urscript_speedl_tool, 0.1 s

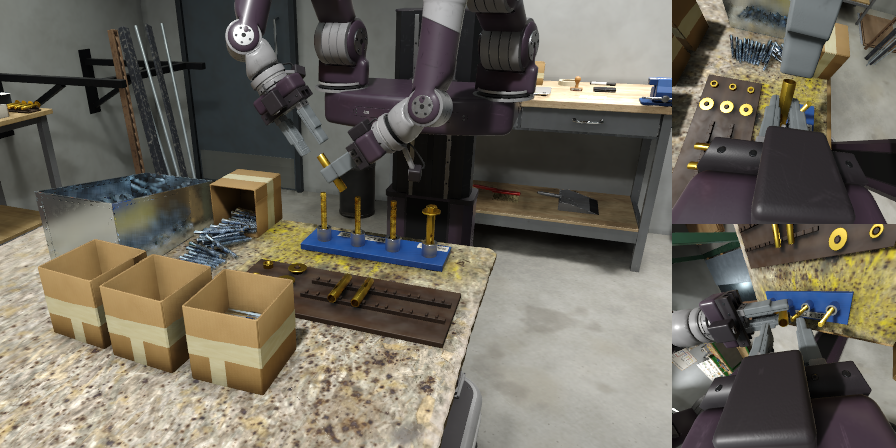R -50 269 1018, 54 81 -23, -76 59 29, 35. L -13 321 1002, -75 59 29, 37 1 93, 15. Base. Camera 509, -1 39 92, 100 2 0

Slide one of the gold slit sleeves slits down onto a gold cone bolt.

speedl(in_tool([0.005, 0.001, 0.047, 0.00, 0.00, 0.00]), a=5) # right
rq_move(159) # right
speedl(in_tool([0.000, 0.000, 0.000, 0.00, 0.00, 0.00]), a=5) # left
rq_move(254) # left
set_base([0.000, 0.000, 0.00])
